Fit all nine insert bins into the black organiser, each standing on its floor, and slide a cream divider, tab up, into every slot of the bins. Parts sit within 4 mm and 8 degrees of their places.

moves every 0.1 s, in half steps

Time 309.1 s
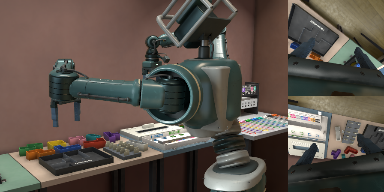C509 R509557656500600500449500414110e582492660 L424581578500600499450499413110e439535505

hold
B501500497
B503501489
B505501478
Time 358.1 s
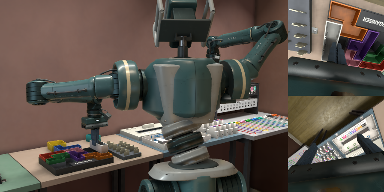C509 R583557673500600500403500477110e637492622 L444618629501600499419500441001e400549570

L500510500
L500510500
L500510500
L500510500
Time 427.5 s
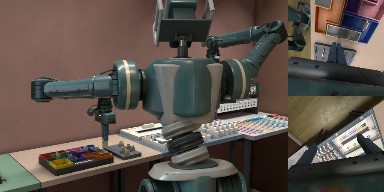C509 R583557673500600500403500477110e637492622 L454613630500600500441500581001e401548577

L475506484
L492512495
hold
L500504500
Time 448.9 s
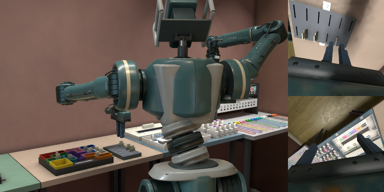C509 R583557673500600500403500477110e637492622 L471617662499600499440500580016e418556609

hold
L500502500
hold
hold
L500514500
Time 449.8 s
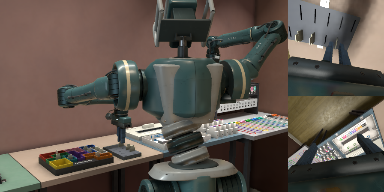C509 R583557673500600500403500477110e637492622 L471624662499600500440500580016e419559609

L500506500500502500484
hold
hold
hold
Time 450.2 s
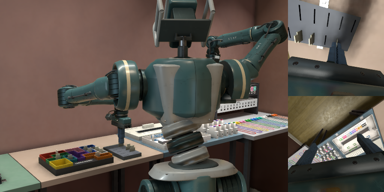C509 R583557673500600500403500477110e637492622 L471625662499600500441500581002e419559609

L500498500
L500490500
L498478499
L498456499501498498500
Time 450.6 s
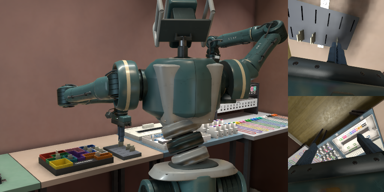C509 R583557673500600500403500477110e637492622 L471622662500600500441500581001e419559609

L497438498501496498500
L482442488500484500500
L462458478498468499500e474474471
L436478466498448499500
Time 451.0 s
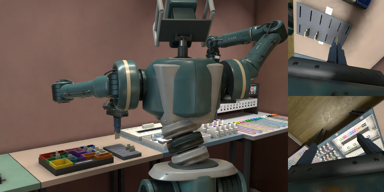C509 R583557673500600500403500477110e637492622 L465610659500600500428500569001e414553606

L417494456500432500500
L409502449500422500500
L408500447500422500500
L408500447498422499500
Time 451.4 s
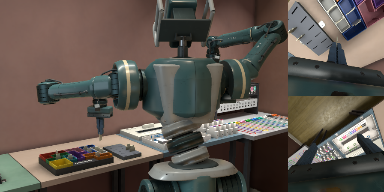C509 R583557673500600500403500477110e637492622 L445610648500600500402500518001e404551588

L408500447497422501500
L407500449499422502500
L408502450500424500500
L418500454500432500500
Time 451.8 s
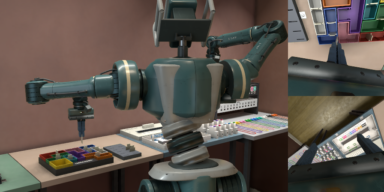C509 R583557673500600500403500477110e637492622 L425610637501600500408501461001e400548569

L436500463497444501500
L459506478499464502500
L480514490500484500500
L493520496
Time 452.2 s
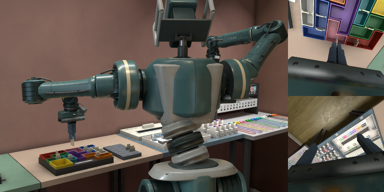C509 R583557673500600500403500477110e637492622 L417612633501600499420500441001e399547561

L498522499
L502514501
hold
hold
hold
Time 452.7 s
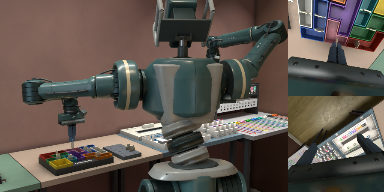C509 R583557673500600500403500477110e637492622 L418615633501600499419500441001e399547561

L500504500
L500506500
L500508500
L500510500
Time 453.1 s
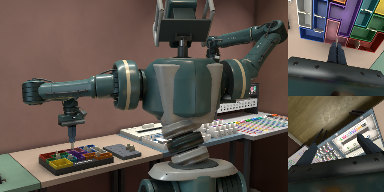C509 R583557673500600500403500477110e637492622 L418616633501600499419500441001e399548562

L500510500
L500508500
hold
L500502500
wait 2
